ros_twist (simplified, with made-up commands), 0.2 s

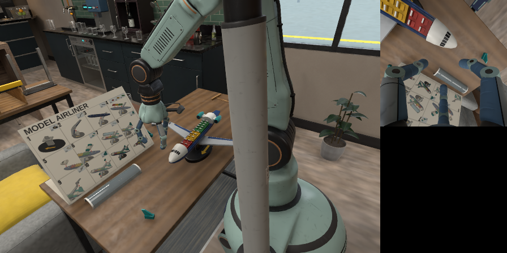R 331 55 180, 2 0 -100, -13 99 -1, 70, tips 0 -43 147, 37 21 147, -37 21 147. Base. Camera -157 478 631, 52 -66 -54, -80 -60 -5

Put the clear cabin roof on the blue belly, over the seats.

twist: {linear: {x: 0.000, y: 0.000, z: 0.000}, angular: {x: 0.00, y: 0.00, z: 0.00}}
gripper: {position: 0.069}
thumb: {thumb_x: 0.000, thumb_y: 0.000, thumb_z: 0.000}
index: {index_x: 0.000, index_y: 0.000, index_z: 0.000}
middle: {middle_x: 0.000, middle_y: 0.000, middle_z: 0.000}
cmd_vel: {linear: {x: 0.004, y: 0.057}, angular: {z: 0.00}}
